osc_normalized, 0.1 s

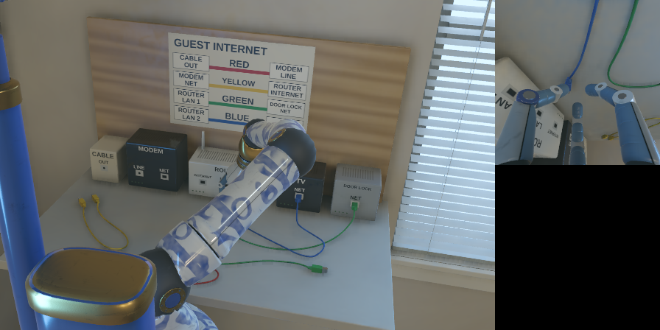R 627 -26 58, 15 25 -96, -64 76 10, 29, tips 0 -24 146, 19 11 146, -19 11 146. Base. Camera -609 -237 848, 87 12 -47, 16 -99 4

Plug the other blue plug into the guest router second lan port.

[0.020, 0.010, 0.000, 0.000, 0.000, 0.061, 0.52, 0.000, 0.000, 0.000, 0.000, 0.000, 0.000, 0.000, 0.000, 0.000, 0.000, 0.000, 0.000]
